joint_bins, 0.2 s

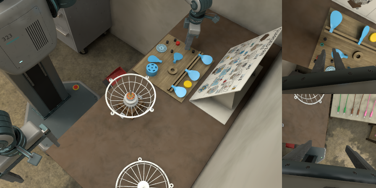R joints 104 52 -81 117 -73 104 -113, 508 -267 237, 0 0 -100, 0 -100 0, 128. L joints 90 75 -90 93 90 -90 -130, 547 567 71, -1 -1 -100, 53 -85 1, 26. Torso joints 640. Base. Camera 841 -210 952, -29 40 -87, 78 63 3

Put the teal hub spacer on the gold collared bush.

128 128 128 128 128 128 128 255 126 129 129 121 127 129 119 52 128 128 128 128
